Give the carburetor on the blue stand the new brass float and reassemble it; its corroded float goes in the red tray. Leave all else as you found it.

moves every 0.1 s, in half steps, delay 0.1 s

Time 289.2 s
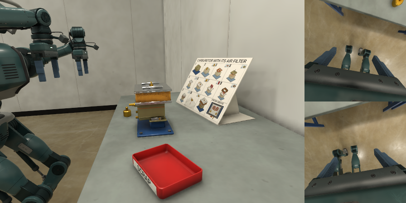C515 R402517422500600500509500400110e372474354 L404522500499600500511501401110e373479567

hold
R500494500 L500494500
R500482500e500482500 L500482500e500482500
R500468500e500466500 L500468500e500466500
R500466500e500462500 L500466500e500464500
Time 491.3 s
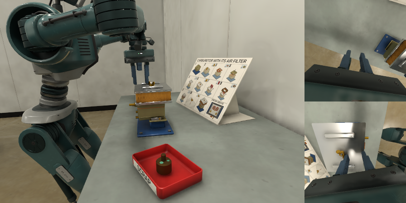C515 R490527429501600500406501467038e484478353 L483519495499600501527501404028e457465565

R548500492501458502500
R553500467500458500500
R539500447500458500500
R520500439502458499500
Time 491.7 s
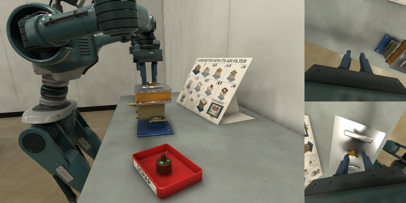C515 R499527426500600500420500440038e484478354 L483519495500600500527501404028e457465565

R492502449502458499500
R470502470500458500500
R455500495498456501500
R453500518498458501500
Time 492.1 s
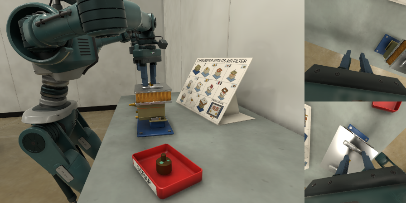C515 R496527418500600501445501416039e478479345 L483519495499600500527501404028e457465565

R469500535500458500500
R494500543500458500500
R526500538500458500500
R550500526500456500500e518496529
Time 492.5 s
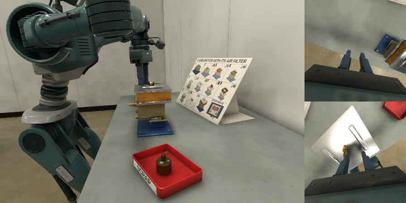C515 R493527424500600500469500405038e481479349 L483519495499600501527501404028e457465565

R563500505500456500500e509498514
R559500490502460499500e500500500
R519502498502476499500
R477500513
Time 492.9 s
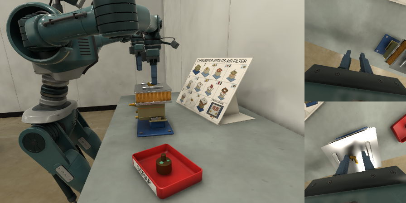C515 R504527425500600501499501400038e484479353 L483519495499600501527501404028e457465565

R470500517500498500500
hold
R498500501
hold
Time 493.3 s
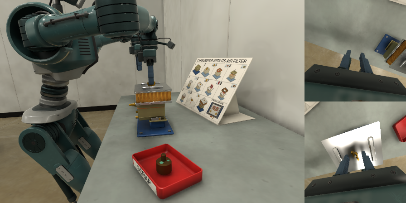C515 R500527428500600501500501400038e484479354 L483519495499600501527501404028e457465565

R498500501
R500502500500502500500
R500506500
R500508500500494500500
R500510500500488500469
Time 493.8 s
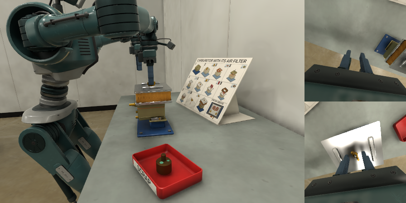C515 R500528428500600501500501400038e484479354 L483519495499600500527501404028e457465565

R500510500500490500500
R500508500
hold
hold
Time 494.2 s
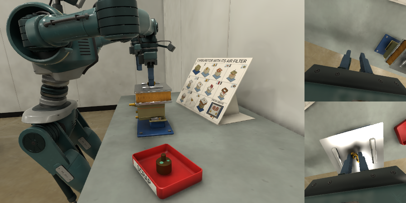C515 R500530428500600501505501400014e484480354 L483519495499600500527501404028e457465565

hold
R498500501500506500500
R498500501500542500500
R498500501500584500500
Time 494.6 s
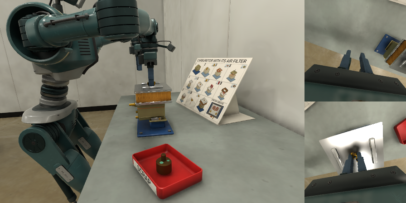C515 R500530428500600501494501400013e484480354 L483519495499600501527501404028e457465565

R498500501500606500500
R500500500500608500500e500492503
R500500500500610500500
R500500500500610500500
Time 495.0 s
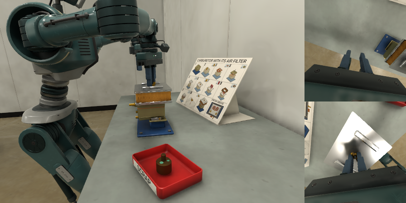C515 R500530428501600501433501425013e484480354 L483519495499600500527501404028e457465565

R500500500500610500500
R500500500498606501500
R500500500498588501500
R500500500500570500500
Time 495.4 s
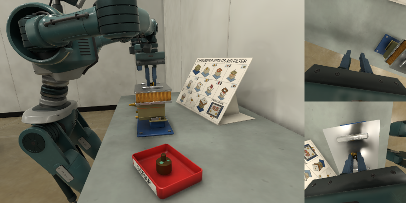C515 R500530428500600500400500492013e484480354 L483519495500600500527501404028e457465565

R500500500500560500500e500494500
R500500500500560500500
R498500501500560500500
R498500501500558500500
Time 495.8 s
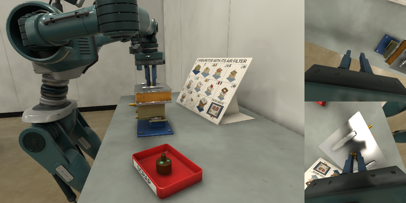C515 R500530428501600500407500536013e484479354 L483519495500600501527501404028e457465565

R498500501500544500500
R498500501500530500500
R500500500500500500500
hold
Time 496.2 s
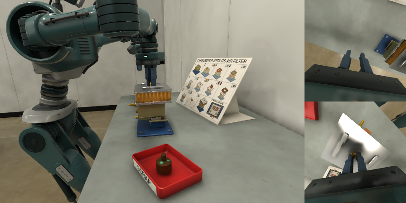C515 R500530428501600500419501558013e484479354 L483519495499600501527501404028e457465565

hold
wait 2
R500500500500498500517
R500498500
hold
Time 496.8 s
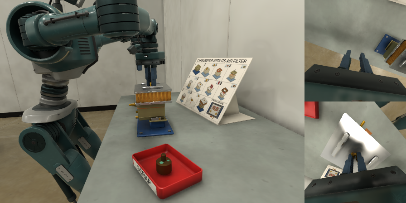C515 R500530428501600500417501556016e484479354 L483519495499600500527501404028e457465565

R500498500
hold
hold
R500496500
R500480500
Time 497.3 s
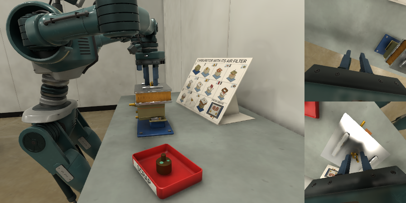C515 R500530428501600500417501556030e484479354 L483519495499600500527501404028e457465565

R500460497500502500500
R499450480500506500500
R497454458500514500500
R496472429500522500500
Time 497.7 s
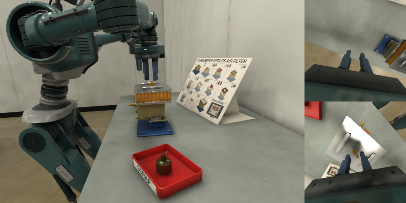C515 R500523426501600500418500557030e484476353 L483519495499600500527501404028e457465565

R494488404500530500500
R492498393500534500500
R491500391500536500500
R493500390500536500500
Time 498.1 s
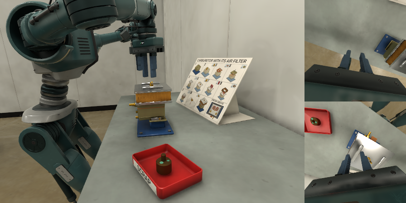C515 R499519408501600500431500572030e472475338 L483519495499600500527501404028e457465565

R493500390498536501500
R493500390498534501500
R494500391500534500500
R494500391500534500500
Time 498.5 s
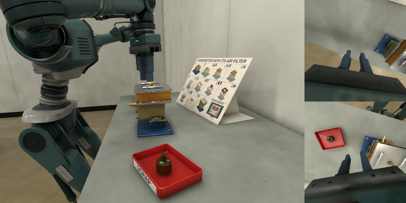C515 R497519385501600500452500588030e454477324 L483519495499600500527501404028e457465565

R493498397499534498500
R494500417497526500500
R496500441498520501500
R497500468
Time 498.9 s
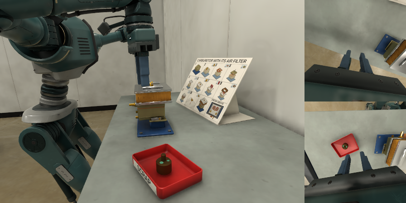C515 R495519364501600500473500596030e437478318 L483519495499600500527501404028e457465565

hold
hold
hold
hold
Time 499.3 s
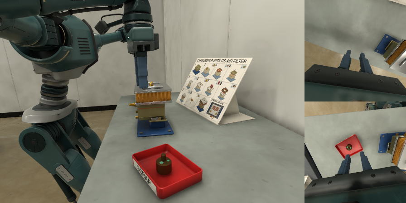C515 R495519360501600500478500597030e435479317 L483519495499600500527501404028e457465565

hold
hold
hold
hold
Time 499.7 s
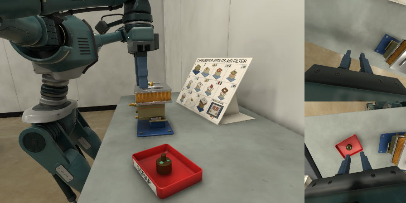C515 R495519360501600500478500597030e435479317 L483519495499600500527501404028e457465565

hold
hold
hold
hold
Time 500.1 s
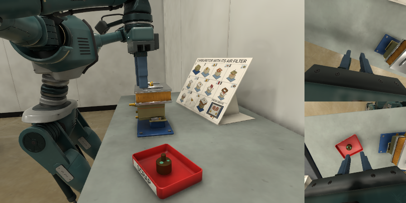C515 R495519360501600500478500597030e435479317 L483519495499600500527501404028e457465565

done
